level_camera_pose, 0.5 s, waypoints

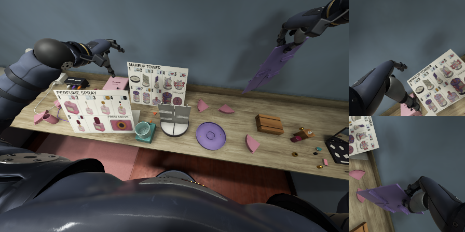R 397 232 428, 34 92 20, -41 -4 91, 0, tips 15 38 124, 24 51 125, 6 53 125, -10 42 56, -22 41 51. L -248 308 458, 10 91 41, -23 42 -88, 96, tips 15 12 123, 24 -105 124, 6 -106 125, -10 -40 66, -21 -39 60. Base. Head 9 59. Camera 750, 0 86 52, 100 0 0
R599558357534592520459496591000t500500500i500500500m500500500r500500500l500500500 L438577364510591541477542412096t500500500i500500500m500500500r500500500l500500500 B500500500 E500500

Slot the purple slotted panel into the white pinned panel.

R552558353521592533422495562000t502517494i498491497m499494497l501499501 Lr499500500l501500500
